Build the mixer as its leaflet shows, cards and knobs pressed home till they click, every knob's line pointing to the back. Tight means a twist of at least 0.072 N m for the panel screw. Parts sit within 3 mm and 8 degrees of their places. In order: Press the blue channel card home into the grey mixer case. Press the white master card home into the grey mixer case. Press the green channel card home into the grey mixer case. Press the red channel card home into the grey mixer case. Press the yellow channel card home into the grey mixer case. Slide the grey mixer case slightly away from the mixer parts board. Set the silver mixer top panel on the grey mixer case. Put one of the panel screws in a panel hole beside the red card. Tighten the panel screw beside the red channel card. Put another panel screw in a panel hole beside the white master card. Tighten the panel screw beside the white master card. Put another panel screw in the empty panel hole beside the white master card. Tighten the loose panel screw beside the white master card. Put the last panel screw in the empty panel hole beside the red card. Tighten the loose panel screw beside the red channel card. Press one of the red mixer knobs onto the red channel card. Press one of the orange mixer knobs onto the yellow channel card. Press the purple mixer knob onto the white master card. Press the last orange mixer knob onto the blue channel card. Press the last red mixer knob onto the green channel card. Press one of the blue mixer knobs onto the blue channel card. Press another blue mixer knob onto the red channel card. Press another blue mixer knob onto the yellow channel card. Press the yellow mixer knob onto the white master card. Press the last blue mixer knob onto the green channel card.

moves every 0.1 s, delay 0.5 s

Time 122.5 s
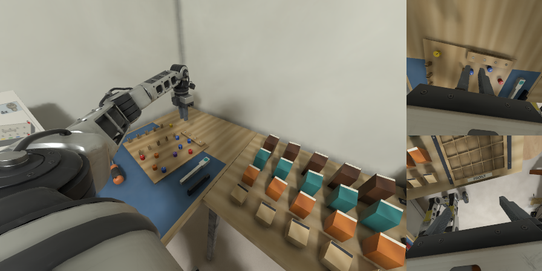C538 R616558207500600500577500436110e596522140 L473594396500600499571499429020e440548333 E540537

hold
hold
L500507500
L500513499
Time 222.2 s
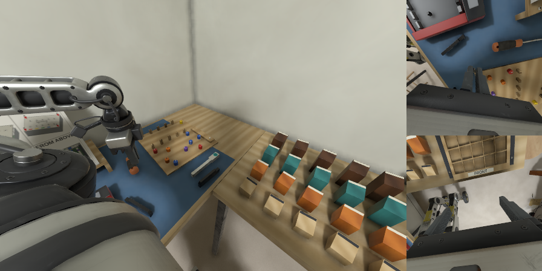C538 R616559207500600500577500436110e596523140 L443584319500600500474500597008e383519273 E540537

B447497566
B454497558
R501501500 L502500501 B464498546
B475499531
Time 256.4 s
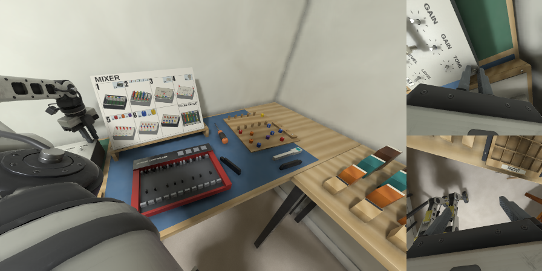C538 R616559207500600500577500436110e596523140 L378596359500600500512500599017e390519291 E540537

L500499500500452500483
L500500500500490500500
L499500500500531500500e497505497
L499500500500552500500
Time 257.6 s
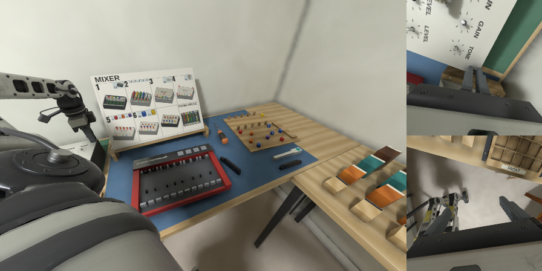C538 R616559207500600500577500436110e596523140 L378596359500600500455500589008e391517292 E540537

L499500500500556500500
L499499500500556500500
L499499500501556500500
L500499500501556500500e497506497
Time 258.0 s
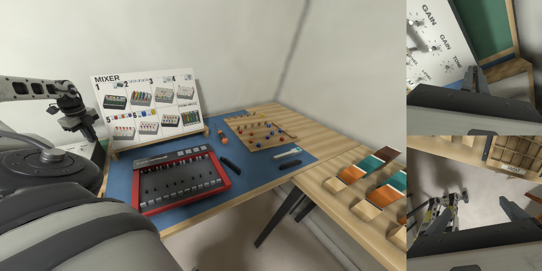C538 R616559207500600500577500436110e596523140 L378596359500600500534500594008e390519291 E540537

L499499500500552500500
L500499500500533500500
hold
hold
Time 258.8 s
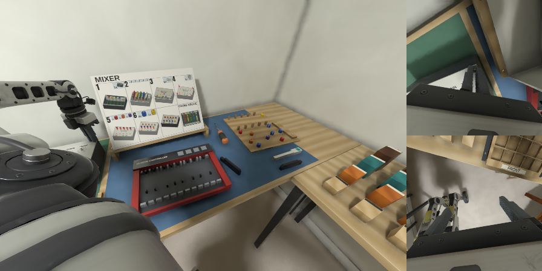C538 R616559207500600500577500436110e596523140 L378596359500600500595500470008e389523289 E540537

L500500500500457500500
L501501500500447500500
L501501500500445500500e501497501
L500500500500445500500
L500500500500444500500
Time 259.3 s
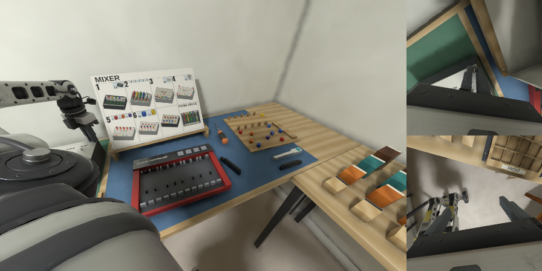C538 R616559207500600500577500436110e596523140 L378596359500600500596500472018e389523289 E540537

L500500500500444500500e502495501
L500500500500445500500
L500500500500445500500e501497501
L500500500500444500500
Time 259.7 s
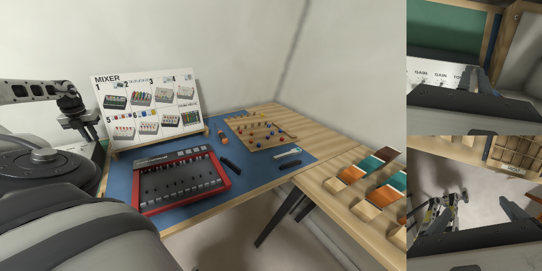C538 R616559207500600500577500436110e596523140 L378596359500600500591500541017e389522290 E540537

L500500500500444500500
L500500500500444500500
L500500500500445500500e502496502
L500500499500445500500
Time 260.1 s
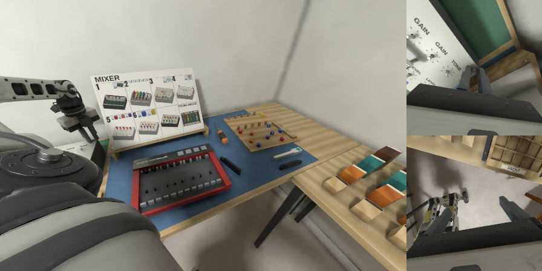C538 R616559207500600500577500436110e596523140 L378596359500600500523500597017e390519291 E540537

L500500500500444500500
L500499500500452500483
L500500500500490500500e500501500
L500500500500531500500
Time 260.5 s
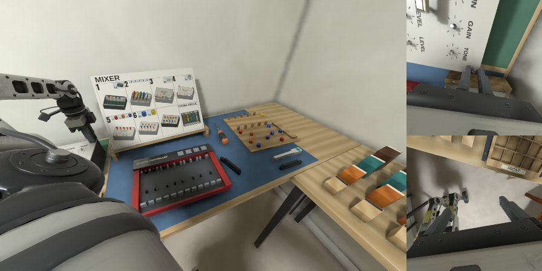C538 R616559207500600500577500436110e596523140 L378596359500600500453500588017e391517292 E540537

L500500500500552500500
L500500500500556500500
L500500500500556500500
L500500500500555500500e496508497
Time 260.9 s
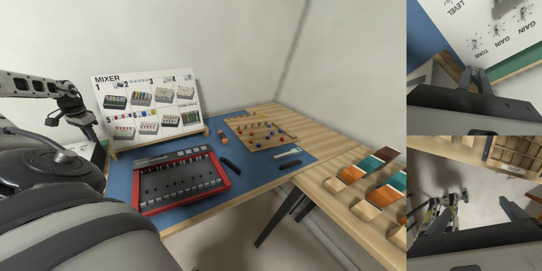C538 R616559207500600500577500436110e596523140 L378596359500600500404500528008e392515293 E540537

L500500500500555500500
L500500500500556500500
L500500500500556500500
L500500500500556500500
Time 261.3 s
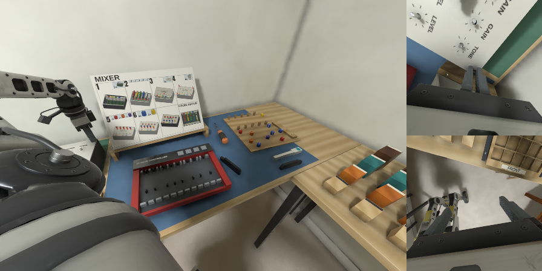C538 R616558207500600500577500436110e596523140 L378596359500600500447500585008e391517292 E540537

L500500500500556500500e497507498
L500500500500556500500
L500500500500556500500
L500500500500556500500
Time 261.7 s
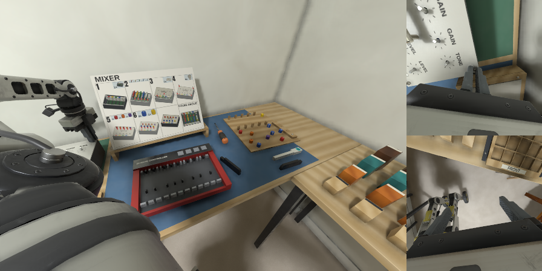C538 R616559207500600500577500436110e596523140 L378596359500600500516500599008e390519291 E540537

L500500500500555500500
L500500500500552500500e498507499
L500500500500533500500
L500500500500512500500
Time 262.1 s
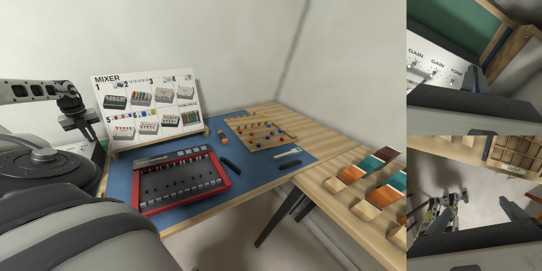C538 R616559207500600500577500436110e596523140 L378596359500600500588500547008e389522290 E540537

L499500500500502500500
hold
hold
L500500500500478500510
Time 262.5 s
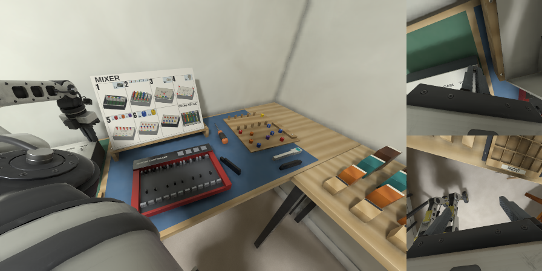C538 R616559207500600500577500436110e596523140 L378596359500600500596500473008e389524289 E540537

L500500500500456500509
L500499500500447500500
L500499500500446501500
L500500500500446500500e501497501
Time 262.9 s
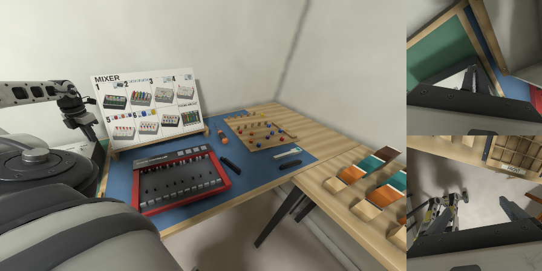C538 R616559207500600500577500436110e596523140 L378596359500600500595500468008e389524290 E540537

L500500500500446500500
L500500500500446500500
L500500500500446500500
L500500500500446500500e501497501
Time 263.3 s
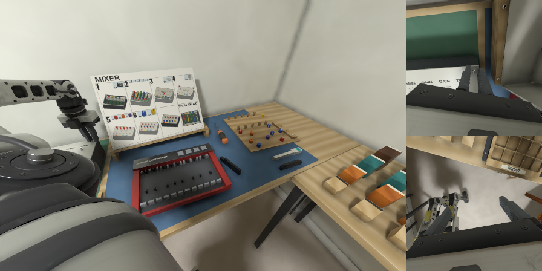C538 R616559207500600500577500436110e596523140 L378596359500600500598500518017e389522290 E540537

L500500500500446500500
L500501500500446500500
L500500500500446500500
L500499500500446500500e502496501
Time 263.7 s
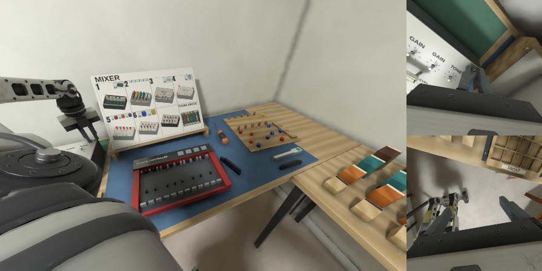C538 R616559207500600500577500436110e596523140 L378596359500600500547500588017e390519291 E540537

L500500500500454500483
L500500500500490500500
L500500500500530500500
L500500500500550500500
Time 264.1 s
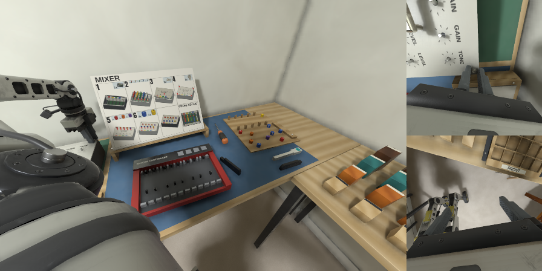C538 R616559207500600500577500436110e596523140 L378596359500600500470500595017e391518292 E540537

L500500500500554500500e497507497
L500500500500554500500
L500500500500554500500
L500500500500554500500
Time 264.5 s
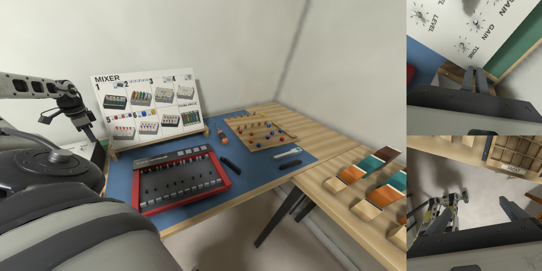C538 R616559207500600500577500436110e596523140 L378596359500600500438500579008e391517292 E540537

L500500500500554500500
L500500500500554500500e497507497
L500500500500550500500
L500500500500532500500
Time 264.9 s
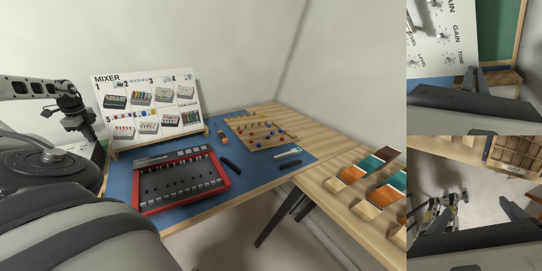C538 R616558207500600500577500436110e596523140 L378596359500600500512500599008e390519291 E540537

hold
L500500500500502500500
hold
hold
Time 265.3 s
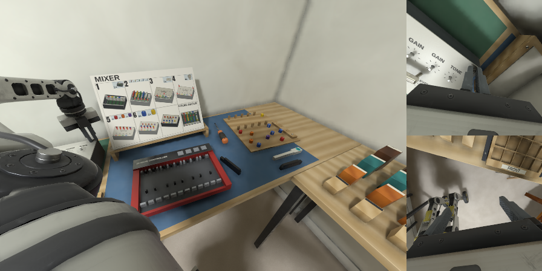C538 R616559207500600500577500436110e596523140 L378596359500600500579500562008e389522290 E540537

hold
hold
hold
hold
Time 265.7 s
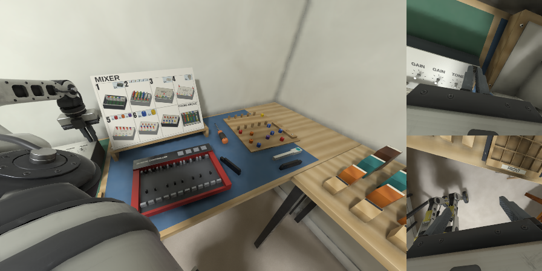C538 R616559207500600500577500436110e596523140 L378596359500600500589500545008e389522290 E540537

hold
L500501500500522500500
L500501500500544500500
L500501500500552500500
L500501500500549500500
L500501500500532500500e498506499
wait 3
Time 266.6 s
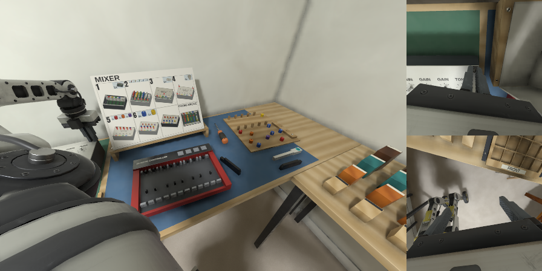C538 R616559207500600500577500436110e596523140 L378596359500600500600500497008e389522290 E540537

L500500500500476500510
L499500500500452500500
L500500500500441500500
L500500500500440500500
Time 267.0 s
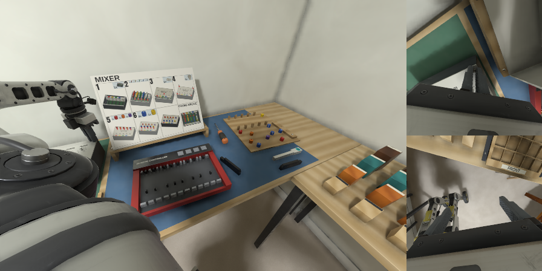C538 R616559207500600500577500436110e596523140 L378596359500600500595500469008e389524289 E540537

L500500500500440500500e501497501
L500500500500440500500
L500501500500441500500
L500500500500441500500
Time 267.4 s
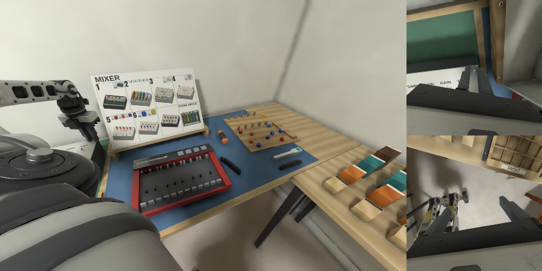C538 R616559207500600500577500436110e596523140 L378596359500600500597500524018e389522290 E540537

L499500500500440500500e502495500
L499500500500447500482
L500500500500484500500
L501500500500524500500
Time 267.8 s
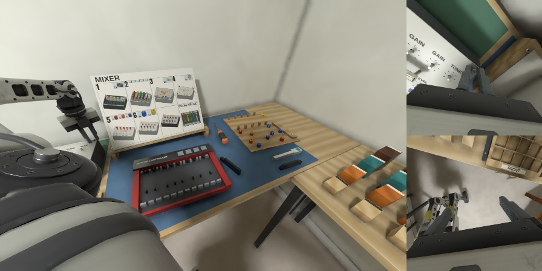C538 R616559207500600500577500436110e596523140 L378596359500600500543500590018e390520291 E540537

L500500500500545500500e497507498
L500500500500549500500
L500500500500549500500
L500500500500548500500
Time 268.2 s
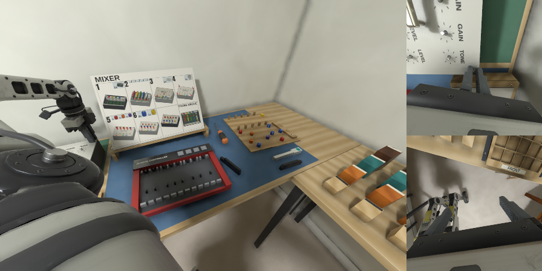C538 R616559207500600500577500436110e596523140 L378596359500600500479500598008e391518291 E540537

L500500499500548500500
L500500499500545500500
L500500499500529501500
L500500500500511501500
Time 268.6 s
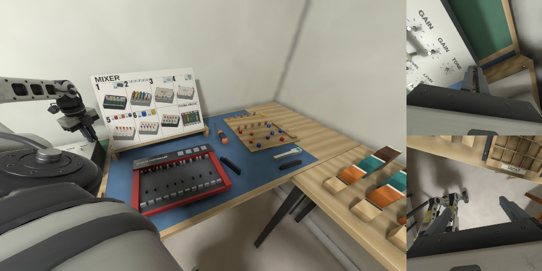C538 R616559207500600500577500436110e596523140 L378596359500600500540500592009e390520291 E540537

L500500500500502500500
hold
hold
L499500500500522500500e498506499
